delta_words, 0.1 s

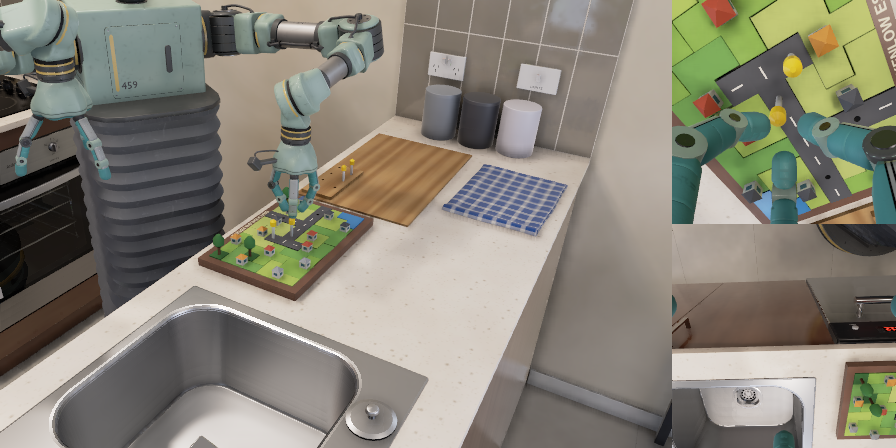R -446 461 998, 0 100 0, 87 0 50, 142, tips 0 -82 147, 71 41 147, -71 41 147. L -61 608 1131, -2 100 -2, -88 -1 47, 23, tips 0 19 147, 17 -9 146, -17 -10 146. Base. Camera 694, 2 49 87, 100 -5 0

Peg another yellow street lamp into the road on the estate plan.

R right 0 tipaway 0 L right 16 up 18 away 43 ccw 1 open 1t500501500i500500500m500500500 B500500500
